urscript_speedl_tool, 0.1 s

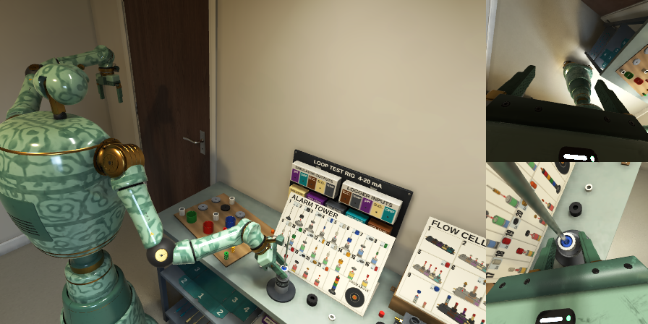R 185 834 761, 66 75 -10, -14 -1 -99, 42. L -649 436 1466, 0 100 0, 92 0 -40, 110. Base. Camera 943, 2 46 89, 100 -4 0

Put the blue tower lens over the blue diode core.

speedl(in_tool([-0.050, -0.004, -0.092, 0.00, 0.00, 0.00]), a=5) # right
rq_move(106) # right
speedl(in_tool([0.000, 0.000, 0.000, 0.00, 0.00, 0.00]), a=5) # left
rq_move(0) # left
set_base([0.000, 0.000, 0.00])
